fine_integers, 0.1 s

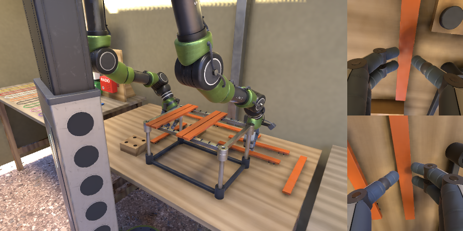R 551 -157 52, -2 0 -100, -96 -26 2, 18, tips 0 -18 146, 12 17 147, -12 17 147. L 386 226 52, 0 1 -100, 27 -96 -1, 18, tips 0 18 146, 12 -17 146, -12 -17 146. Base. Camera -231 -671 557, 54 75 -38, 81 -59 -1
55132,-15676,5188,24849,-18949,-238,1787,0,-1797,14558,1152,1697,14687,-1151,1704,14685,38557,22557,5236,-30972,-4302,-4,1809,0,1829,14565,1152,-1686,14645,-1151,-1695,14637,0,0,0

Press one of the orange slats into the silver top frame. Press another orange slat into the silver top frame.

55173,-15796,3409,24821,-18945,-252,1844,0,-1852,14532,1152,1727,14697,-1152,1733,14695,38516,22635,3475,-30854,-4249,-45,1827,0,1779,14500,1151,-1637,14624,-1151,-1646,14611,12,-8,0
